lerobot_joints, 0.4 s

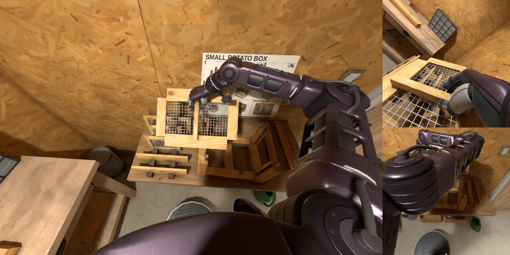R joints 84 54 -84 107 98 -56 -25, 486 -115 362, 6 -1 -100, 30 95 1, 12, tips 13 29 104, 21 53 106, 5 54 105, -8 35 47, -18 35 43. Torso joints 921. Base. Head -11 54. Camera 123 -18 752, 57 -11 -81, -20 -98 0
{"j1.pos": 83.7, "j2.pos": 54.0, "j3.pos": -83.7, "j4.pos": 106.6, "j5.pos": 98.0, "j6.pos": -56.3, "j7.pos": -24.9, "grip.pos": 15, "thumb_x.pos": 13.0, "thumb_y.pos": 29.1, "thumb_z.pos": 103.7, "index_x.pos": 21.2, "index_y.pos": 53.5, "index_z.pos": 105.5, "middle_x.pos": 5.3, "middle_y.pos": 54.0, "middle_z.pos": 104.8, "ring_x.pos": -8.1, "ring_y.pos": 35.0, "ring_z.pos": 47.1, "little_x.pos": -18.3, "little_y.pos": 34.9, "little_z.pos": 42.7, "t1.pos": 920.9, "forward.pos": 0.0, "left.pos": 0.0, "turn_left.pos": 0.0, "pan.pos": -11.4, "tilt.pos": 54.4}

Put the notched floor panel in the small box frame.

{"j1.pos": 77.0, "j2.pos": 68.8, "j3.pos": -80.2, "j4.pos": 103.4, "j5.pos": 114.6, "j6.pos": -64.3, "j7.pos": -42.5, "grip.pos": 0, "thumb_x.pos": 16.8, "thumb_y.pos": 57.6, "thumb_z.pos": 89.4, "index_x.pos": 17.8, "index_y.pos": 36.9, "index_z.pos": 99.2, "middle_x.pos": 4.5, "middle_y.pos": 40.1, "middle_z.pos": 98.5, "ring_x.pos": -8.2, "ring_y.pos": 35.2, "ring_z.pos": 46.9, "little_x.pos": -17.8, "little_y.pos": 34.2, "little_z.pos": 43.2, "t1.pos": 921.0, "forward.pos": 0.0, "left.pos": 0.1, "turn_left.pos": 0.0, "pan.pos": -11.4, "tilt.pos": 54.4}
